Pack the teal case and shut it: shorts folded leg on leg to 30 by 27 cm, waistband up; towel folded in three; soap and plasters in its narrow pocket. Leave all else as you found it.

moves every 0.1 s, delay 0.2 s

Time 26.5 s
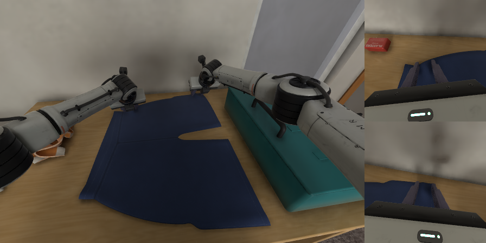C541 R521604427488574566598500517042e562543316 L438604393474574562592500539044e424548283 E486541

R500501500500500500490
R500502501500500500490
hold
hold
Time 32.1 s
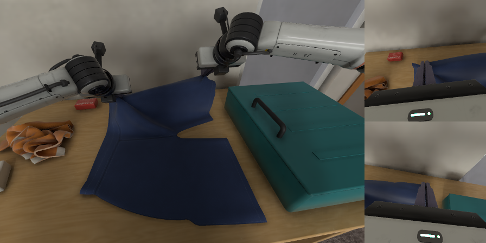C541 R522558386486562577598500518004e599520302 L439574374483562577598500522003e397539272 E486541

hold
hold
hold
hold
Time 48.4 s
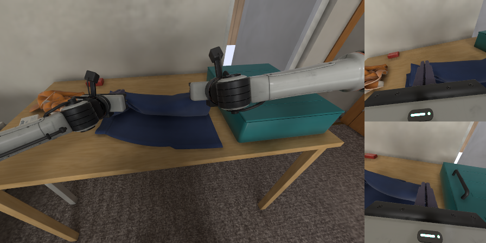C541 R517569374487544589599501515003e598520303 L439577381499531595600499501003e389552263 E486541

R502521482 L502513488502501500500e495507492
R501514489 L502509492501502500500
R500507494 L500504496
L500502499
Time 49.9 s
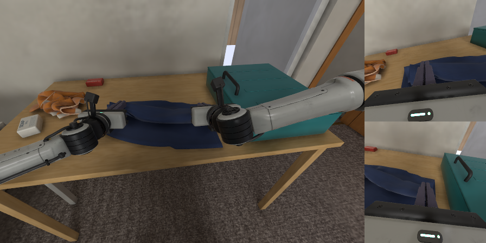C541 R518580364487544589599501514003e597526305 L440584374502528596600499499003e386558258 E486541

R502512493499500500500 L498507495
R502515491498500500500 L498508495500501500500
R503516491 L497509495
R503515492499500499500 L497508495500501500500
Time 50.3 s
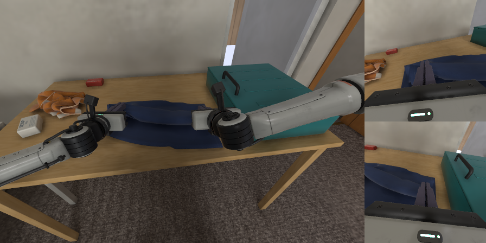C541 R519583362487545589599501514003e598527305 L440586373502528596600499499003e385559256 E486541

R503512493 L498506496
R501507495499500500500 L499504497
R500503498 L499502499
R500501499
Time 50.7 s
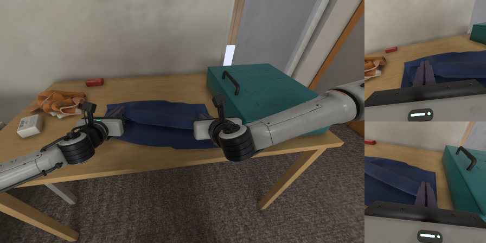C541 R520590358488546588599501514003e597530305 L439589371503528596600499497003e384560254 E486541

hold
hold
R501500500500500500537 L500500500500500500537
hold
R500500500
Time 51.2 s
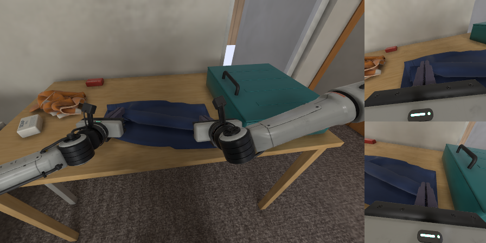C541 R520591358488547587599501514003e597531305 L439590371503528596600499497003e384561254 E486541

hold
hold
hold
hold
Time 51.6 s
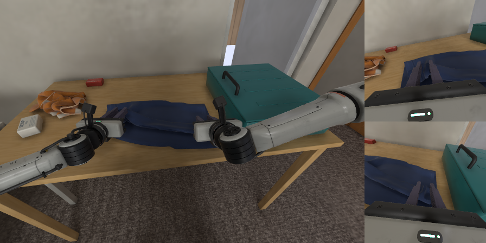C541 R520591358488547587599501514040e598531305 L439590371503528596600499497037e384561254 E486541

hold
R500499500499500500500 L500499499
R499495498497500499500 L501495497496499500500
R499489496494500499500 L502490495490498500500
R499484494490500499500e502479495 L503485493486498500500
R499481493488500498500 L503482491483498500500
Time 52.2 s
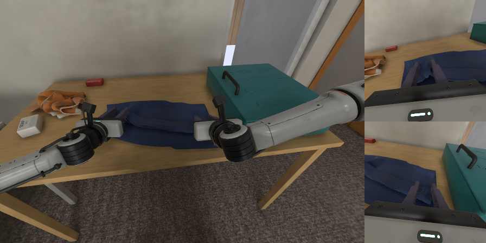C541 R520590357488549586599501514040e598530305 L439589370502530595600499498040e383559254 E486541

R498480492487500498500 L504481490482497500500
R498481491487500498500 L504481489482497500500
R498485493490500499500 L503485491485498500500e506472510
R498490495494500499500 L502491494490499500500
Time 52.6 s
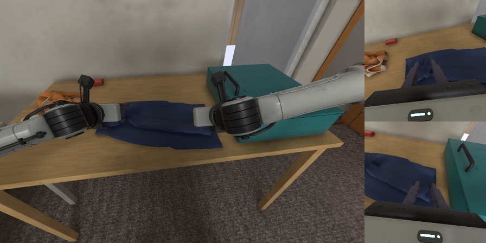C541 R519582354489563577599501514040e599521303 L440582367499551586600499502040e384546259 E486541

L501497498
R500498500499500500500 L501498500
hold
hold
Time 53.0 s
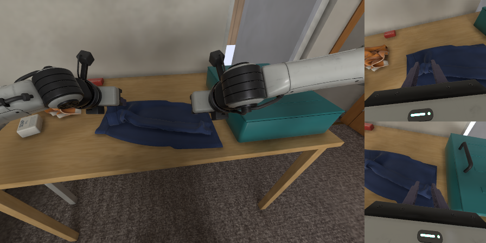C541 R518577352490571570599500514040e599516301 L441577364497564577600500504040e386537263 E486541

R494494497497500499508 L493494498496498499508
R487487493492499498521 L487487495492497499521
R480480489489499498500 L481481492489496499500
R475478487486499498523 L477478489487495499531
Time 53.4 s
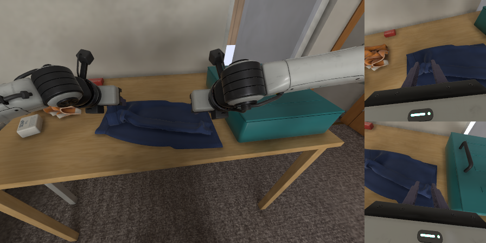C541 R517576352490572568599501514040e598515301 L440576363497566575600499505040e386536262 E486541

R472479485485498497500e470479505 L476478486486495498500
R471481483485498497509 L475481484485495498511
R470484482486498498500 L473484483486495499500
R470488481487498498500 L473487482486496499500
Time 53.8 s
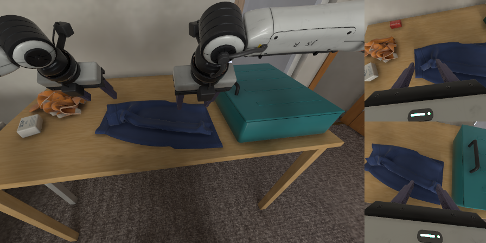C541 R507567346492585552599500516076e587507304 L430567359494579561599499512074e386529262 E486541

R468490480488498497500 L472490480487497498500e497487493
R466490480489498498500 L472490478489497498500
R465491479490498498500 L470491474489497498500
R465493478490499498500 L469492471489498498500
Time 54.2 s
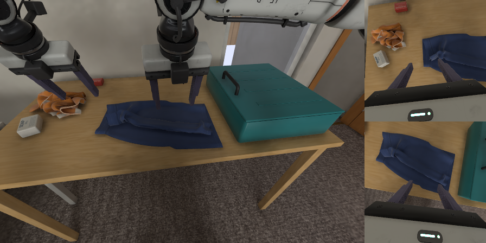C541 R493561338494594533598499519085e571502306 L418561350493590543598499518085e386523260 E486541

R463493477489498498500 L468493468489498498500
R462494476489498498500 L468494466488498498500
R461496475490498498500 L467495464488498498500
R462497475491498498500 L468496464489498498500
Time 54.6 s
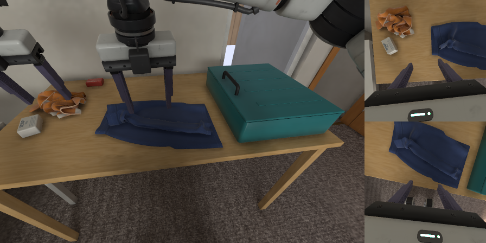C541 R477557328497599517598499521085e553501306 L405557338495596527598499521085e382521255 E486541

R470498480493499499500 L475498470492498498500e491494483
R480500487495500499500 L483500480494499499500e495491487
R491500494 L492500490e498494494
hold
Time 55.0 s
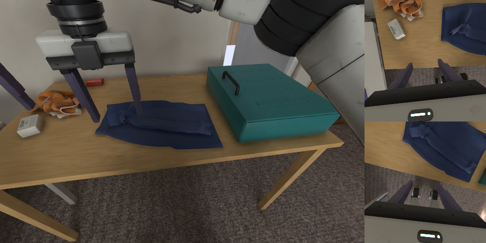C541 R462555318500600503597499524085e534503303 L392555323498599512597499524085e378519248 E486541

R500500500500499501500
hold
R500500501500500500500
hold
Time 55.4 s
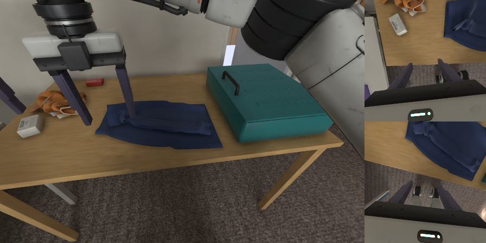C541 R459556316500600500597500524085e531504302 L389555320498600510597500524085e377518246 E486541

R500500500
hold
B501500495
B501500485
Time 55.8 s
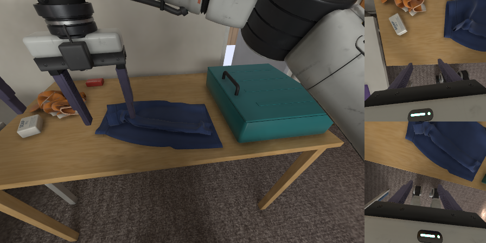C541 R459556316500600500597500524085e531504302 L389555320498600509597500524085e377518246 E486541

B500500474
L501500501 B500500464
R501500500 B500500455
R501500501 L501500501 B500500447
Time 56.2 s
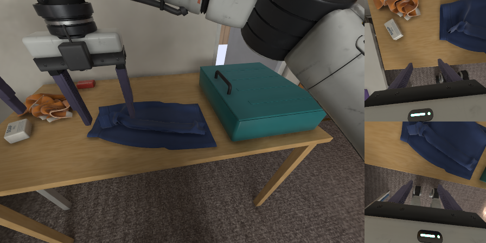C541 R459556316500600500597500524085e530504302 L389555320498600509597500524085e377518244 E486541

B500500439
B500500433
R501500500 L500500501 B500500429
B500500425
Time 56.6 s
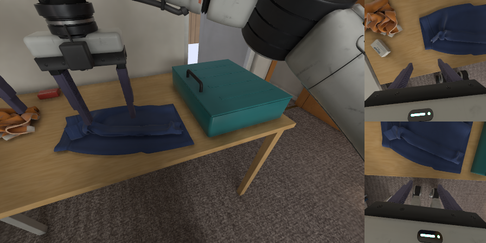C541 R459556316500600500597500524085e529504302 L390555321498600509597500524085e377518243 E486541

L501500500 B500500423
B500500423
B500500424
B500500426
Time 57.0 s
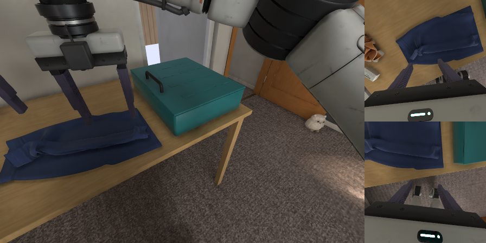C541 R459556316500600500597500524085e529504303 L390555321498600509597500524085e377518243 E486541

B500500430
B500500436
B500500442
B500500450
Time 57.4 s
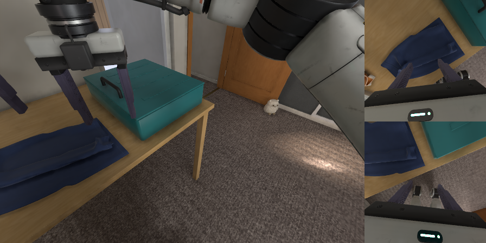C541 R459556316500600500597500524085e529504303 L390555321498600509597500524085e377518244 E486541

L499500500 B500500458
R499500500 B500500468
L499500499 B500500478
R499500499 B500500489
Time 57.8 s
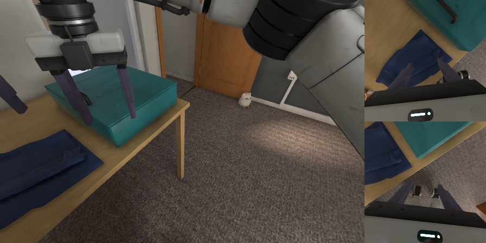C541 R459556316500600500597500524085e530504302 L390555321498600509597500524085e377518245 E486541

R499500499 L499500499 B503500497
B512500500
B524500500
B536500500
